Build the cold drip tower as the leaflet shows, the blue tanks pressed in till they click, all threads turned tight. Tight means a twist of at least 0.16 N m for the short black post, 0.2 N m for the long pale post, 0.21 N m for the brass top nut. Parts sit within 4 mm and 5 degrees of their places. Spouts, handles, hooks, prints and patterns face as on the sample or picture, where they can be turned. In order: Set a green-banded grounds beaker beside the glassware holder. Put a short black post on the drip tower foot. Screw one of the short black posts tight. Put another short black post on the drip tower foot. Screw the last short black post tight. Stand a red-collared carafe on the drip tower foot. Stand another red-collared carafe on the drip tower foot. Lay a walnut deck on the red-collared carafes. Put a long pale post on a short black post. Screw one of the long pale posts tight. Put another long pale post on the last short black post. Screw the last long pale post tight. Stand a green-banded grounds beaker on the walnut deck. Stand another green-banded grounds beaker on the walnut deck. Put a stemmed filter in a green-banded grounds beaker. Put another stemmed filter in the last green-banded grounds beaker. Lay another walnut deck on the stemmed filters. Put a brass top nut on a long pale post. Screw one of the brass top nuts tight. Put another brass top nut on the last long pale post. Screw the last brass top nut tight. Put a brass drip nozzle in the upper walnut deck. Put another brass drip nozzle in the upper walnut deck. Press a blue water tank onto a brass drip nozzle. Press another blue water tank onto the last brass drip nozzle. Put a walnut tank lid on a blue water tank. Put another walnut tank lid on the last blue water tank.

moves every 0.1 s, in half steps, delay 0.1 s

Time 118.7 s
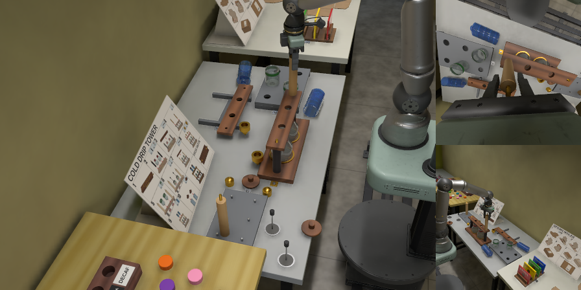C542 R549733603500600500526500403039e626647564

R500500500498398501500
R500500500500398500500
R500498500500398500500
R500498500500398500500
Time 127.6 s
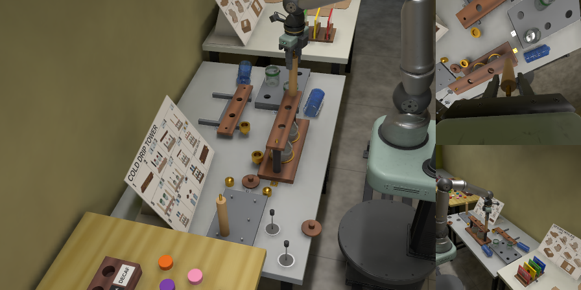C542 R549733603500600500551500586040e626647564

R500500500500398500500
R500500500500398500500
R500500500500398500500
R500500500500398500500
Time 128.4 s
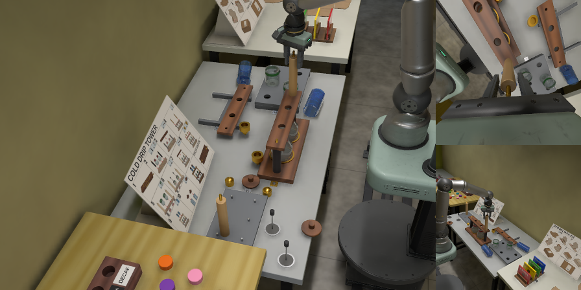C542 R549733603500600500414500551040e626647565

R500500500500398500500
R500500500501398502500
R500500500501400502500
R500500500500398500500
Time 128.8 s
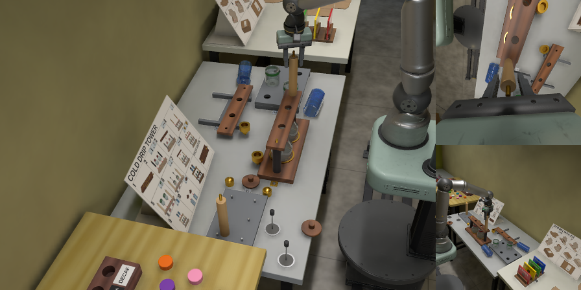C542 R549733603500600500403500476040e626647564

R500500500500398500500
R500500500500422500500
R500500500500462500500
hold
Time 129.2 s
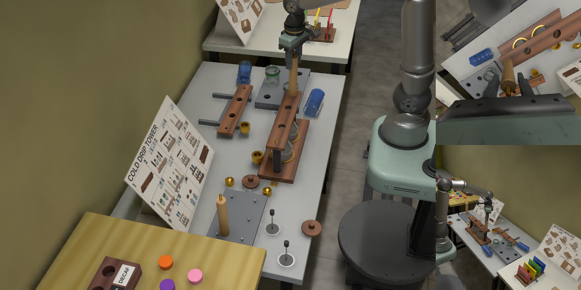C542 R549733603500600500437500423040e626647565

hold
R500500500500502500460
hold
hold
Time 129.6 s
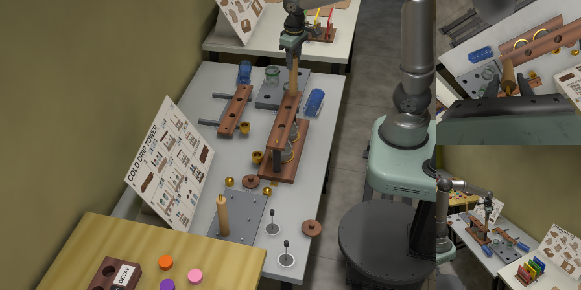C542 R549733603500600500437500422028e626647565

hold
R500500500500524500500
R500500500500564500500
R500500500500592500500
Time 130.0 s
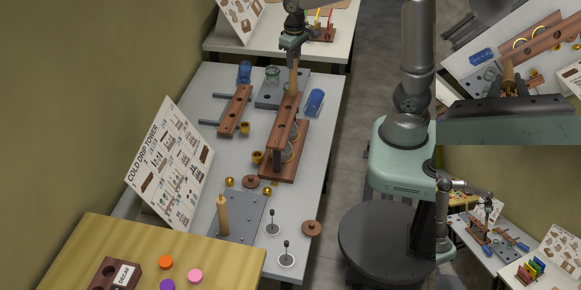C542 R549733603500600500421500438028e626647565

R500500500500600500500
R500500500500602500500
R500500500500602500500
R500500500500602500500
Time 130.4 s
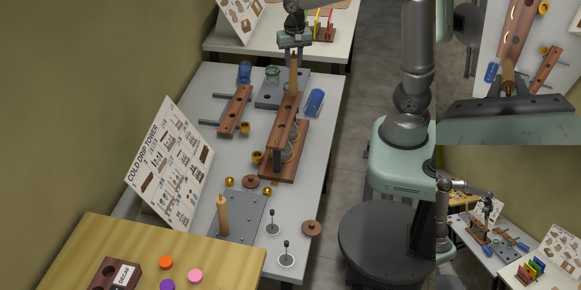C542 R549733603500600500401500511028e626647564

R500500500500602500500
R500500500500602500500
R500500500500602500500
R500500500500602500500
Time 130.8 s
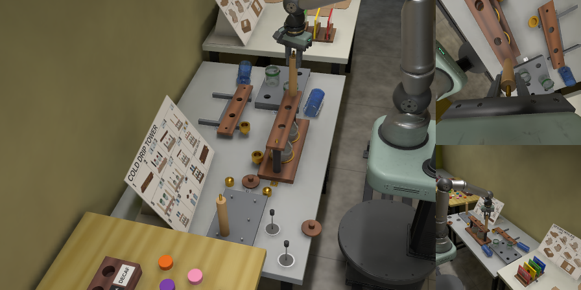C542 R549733603500600500437500578028e626647564

R500500500500602500500
R500500500500602500500
R500500500500604500500
R500500500500604500500
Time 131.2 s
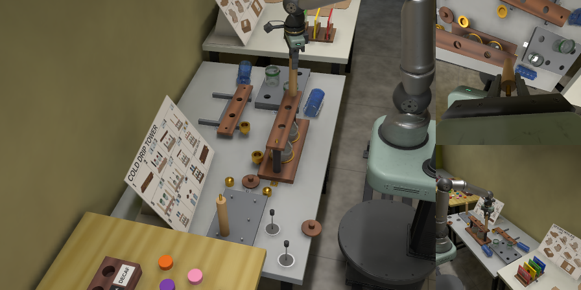C542 R549733603500600500511500599028e626647564

R500500500500602500500
R500500500500602500500
R500500500500602500500
R500500500500602500500
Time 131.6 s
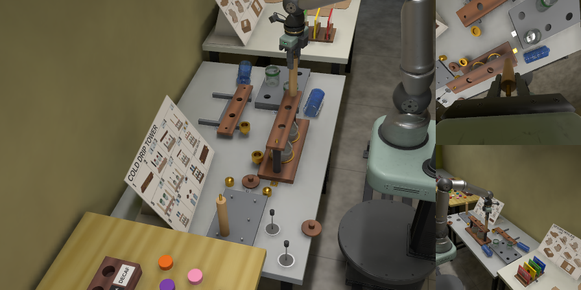C542 R549733603500600500578500563028e626647564

R500500500500602500500
R500500500500602500500
R500500500500602500500
R500500500501602502500
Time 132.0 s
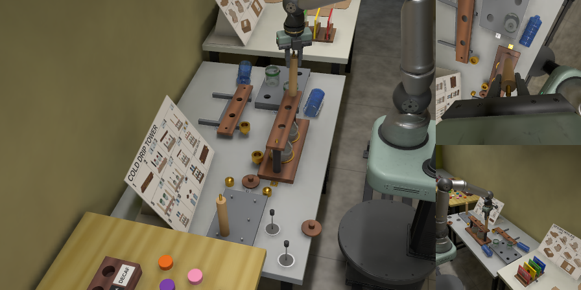C542 R549733603500600500599500490028e626647564

R500500500500602500500
R500500500500602500500
R500500500500602500500
R500500500500602500500
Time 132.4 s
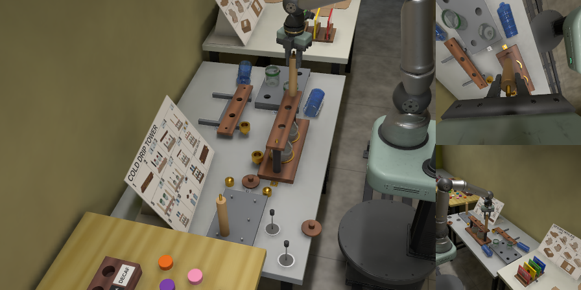C542 R549733603500600500564500423028e626647564

R500500500500602500500
R500500500500602500500
R500500500500602500500
R500500500500578500500
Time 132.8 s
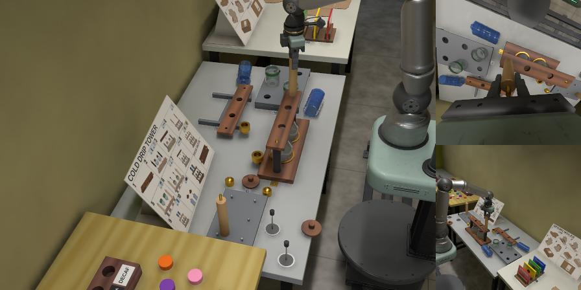C542 R549733603500600500491500400028e626647564

R500500500500538500500
hold
hold
R502500499500502500511
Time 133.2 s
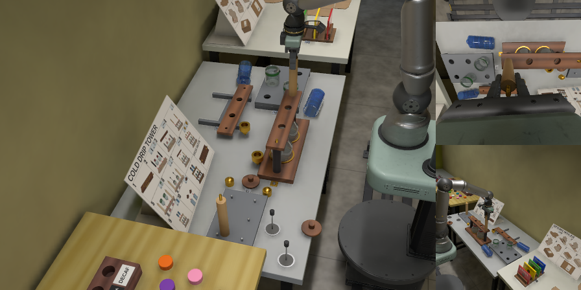C542 R549733603500600500476500403028e626647564

hold
R500500500
hold
R500500500500494500500
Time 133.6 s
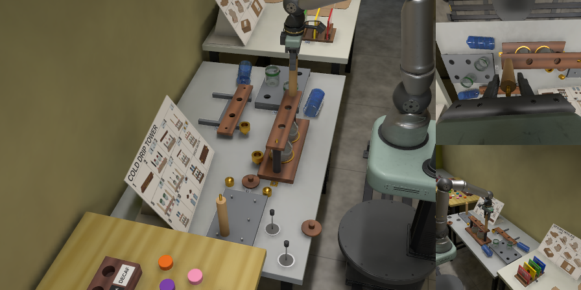C542 R549733603500600500475500403039e626647564

R500500500500458500500
R500500500500420500500
R500500500500404500500
R500500500500400500500
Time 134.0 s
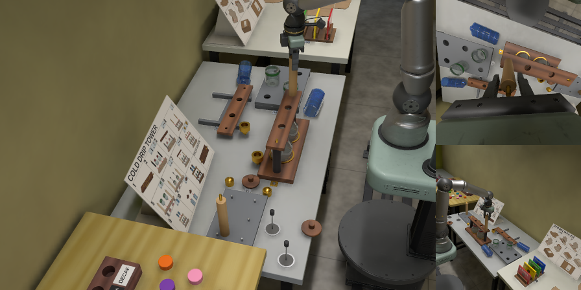C542 R549733603500600500525500403039e626647564

R500500500500398500500
R500500500500398500500
R500500500500400500500
R500500500500400500500
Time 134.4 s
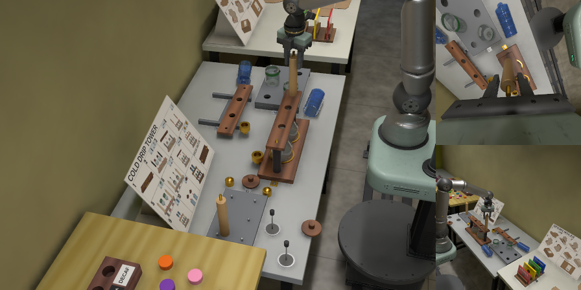C542 R549733603500600500586500448039e626647564

R500500500500400500500
R500500500500400500500
R500500500500400500500
R500500500500400500500
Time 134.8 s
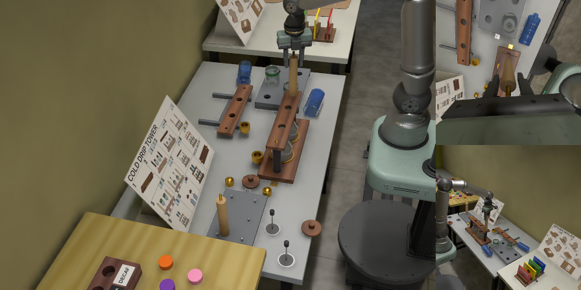C542 R549733603500600500597500522039e626647564

R500500500500400500500
R500500500500400500500
R500500500500400500500
R500500500502400499500
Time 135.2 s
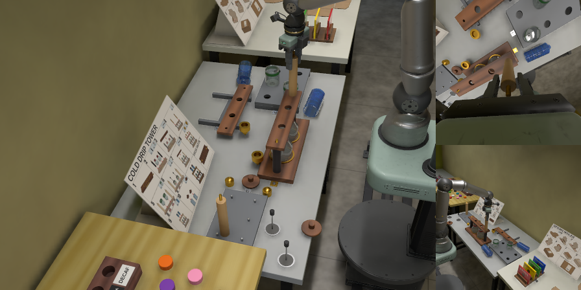C542 R549733603500600500554500584039e626647564

R500500500502400499500
R500500500500398500500
R500500500500400500500
R500500500500400500500
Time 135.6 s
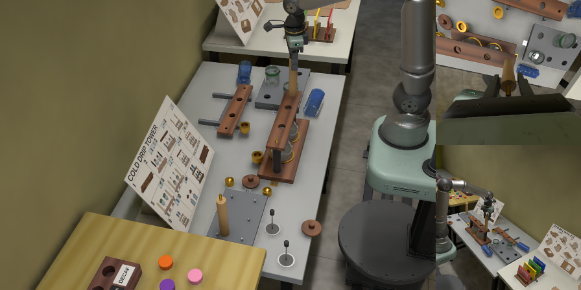C542 R549733603500600500481500598039e626647564

R500500500500400500500
R500500500500400500500
R500500500500400500500
R500500500500406500500
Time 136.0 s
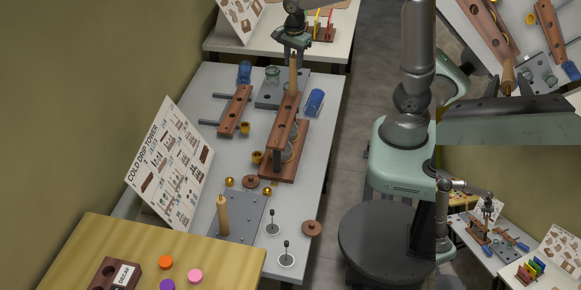C542 R549733603500600500418500557039e626647564

R500500500500442500500
R500500500500480500500
hold
R500500500500500500461
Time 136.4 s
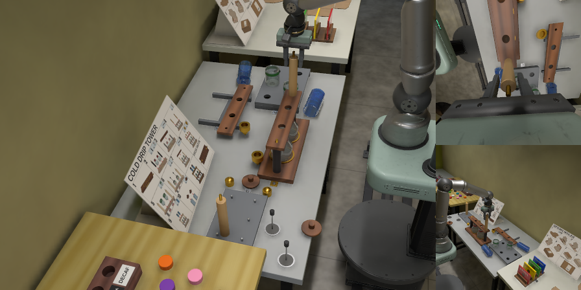C542 R549733603500600500406500534039e626647565

hold
hold
hold
R500500500500508500500
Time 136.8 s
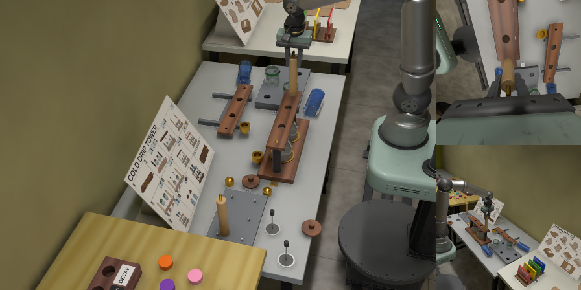C542 R549733603500600500406500534028e626647565

R500500500500546500500
R500500500500586500500
R500500500500604500500
R500500500500610500500
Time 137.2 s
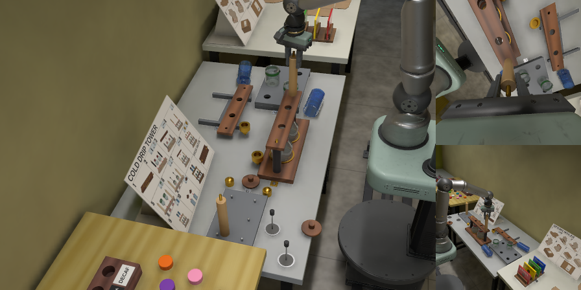C542 R549733603500600500434500575029e626647564

R499500498500610500500
R499502498500608500500
R498502501501610502500
R500502500500608500500
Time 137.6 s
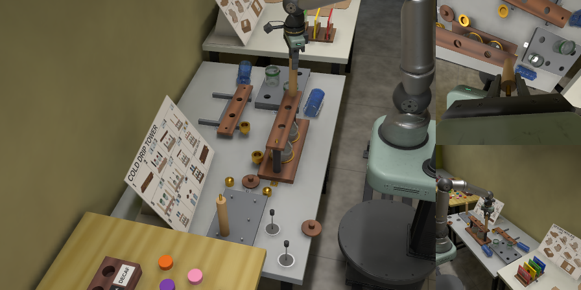C542 R549733603500600500509500600029e626647564

R500502500500608500500
R500502500500610500500
R500502500500608500500
R500502500500602500500
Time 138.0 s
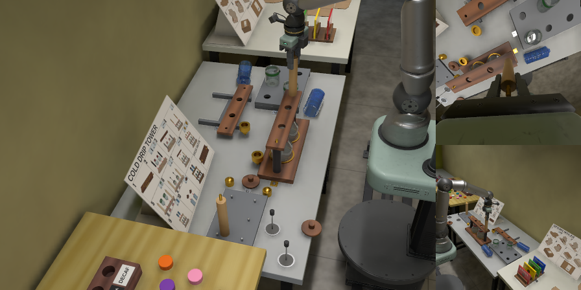C542 R549734603500600500577500564029e626647564

R500500500500566500500
R500500500
hold
hold
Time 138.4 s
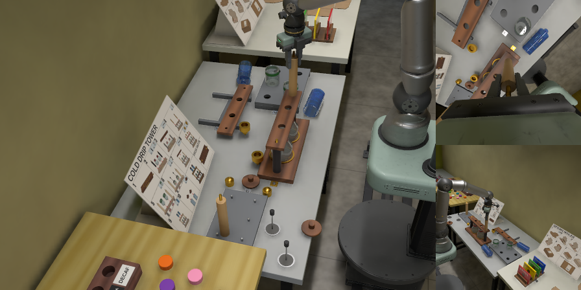C542 R549734603500600500591500542028e626647564

R500500500500506500516
hold
hold
hold
hold
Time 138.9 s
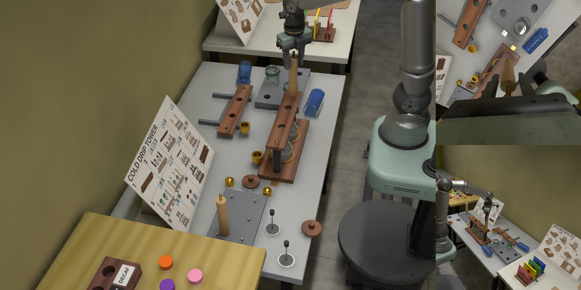C542 R549734603500600500592500540044e626647564

hold
R500488500
R499472498500498500500
R498450496500486500500
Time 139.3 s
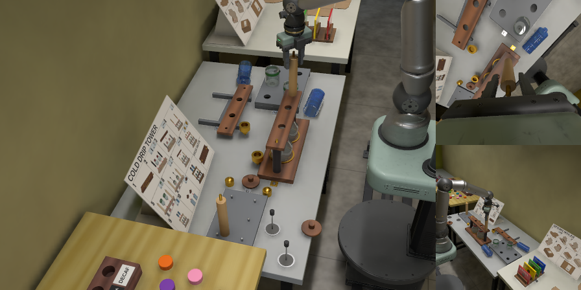C542 R549732603500600500592500540044e627647564

R497432493500476500500
R492424486500470500500
R488426477500464500500
R482436469500462500500
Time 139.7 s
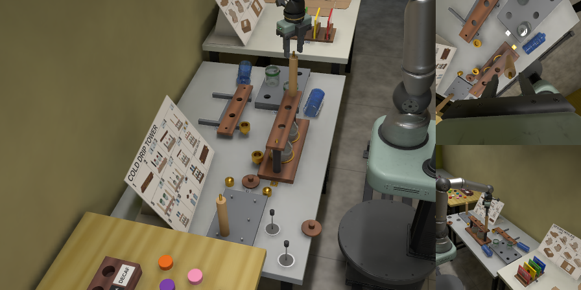C542 R548717601500600500582500557044e629647563

R478448459500464500500
R472462449500464500500
R468474442500462500507
R463486435500462500500
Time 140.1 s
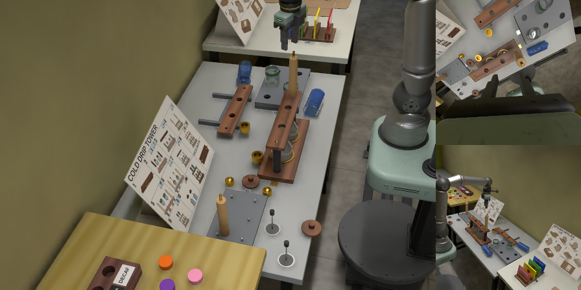C542 R542706591500600500563500578044e628647562

R460498428500464500500
R457508421500464500500
R455518415500464500500
R450526410500466500500
